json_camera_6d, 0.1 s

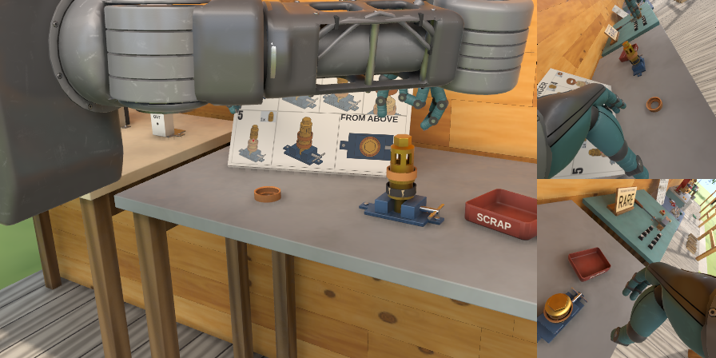R 223 -105 1019, -11 91 41, 90 27 -35, 58, tips 15 10 125, 23 83 126, 6 84 125, -10 40 66. L -130 -153 1332, 5 94 33, -97 -3 24, 96, tips 15 12 123, 21 -106 124, 4 -106 125, -13 -107 122. Base. Camera 483, -4 -94 -34
{"right": {"position": [0.223, -0.105, 1.019], "rotation": [0.429, -0.330, 0.841, 0.897, 0.267, -0.352], "gripper": 0.058, "thumb": [0.015, 0.010, 0.125], "index": [0.023, 0.083, 0.126], "middle": [0.006, 0.084, 0.125], "ring": [-0.010, 0.040, 0.066]}, "left": {"position": [-0.130, -0.153, 1.332], "rotation": [-0.235, 0.335, -0.913, -0.971, -0.033, 0.237], "gripper": 0.096, "thumb": [0.015, 0.012, 0.123], "index": [0.021, -0.106, 0.124], "middle": [0.004, -0.106, 0.125], "ring": [-0.013, -0.107, 0.122]}, "base": [0.000, 0.000, 0.000]}

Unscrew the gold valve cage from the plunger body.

{"right": {"position": [0.232, -0.114, 1.066], "rotation": [0.777, -0.248, 0.579, 0.623, 0.435, -0.650], "gripper": 0.059, "thumb": [0.015, 0.010, 0.125], "index": [0.023, 0.083, 0.126], "middle": [0.006, 0.084, 0.125], "ring": [-0.010, 0.040, 0.065]}, "left": {"position": [-0.132, -0.148, 1.336], "rotation": [-0.281, 0.344, -0.896, -0.958, -0.053, 0.281], "gripper": 0.096, "thumb": [0.015, 0.012, 0.123], "index": [0.021, -0.106, 0.124], "middle": [0.004, -0.106, 0.125], "ring": [-0.013, -0.107, 0.122]}, "base": [0.000, 0.000, 0.000]}
